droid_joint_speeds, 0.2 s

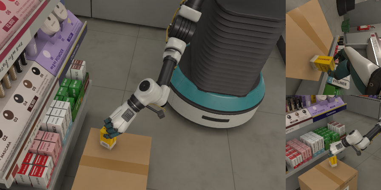R joints 43 15 48 -42 -37 26, 601 -491 311, -12 -62 -78, 98 -19 0, 22, tips 15 21 125, 15 72 125, 6 45 62, -10 42 56, -22 42 51. Torso joints 33. Camera 1239 -376 1146, -72 -1 -70, -11 99 10

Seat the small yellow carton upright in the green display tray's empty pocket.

[0.00, 0.00, 0.00, 0.00, 0.00, 0.00, 0.75, -0.003, -0.042, 0.005, 0.000, 0.041, 0.005, 0.000, 0.000, 0.000, 0.000, 0.000, 0.000, 0.000, 0.000, 0.000, 0.000]
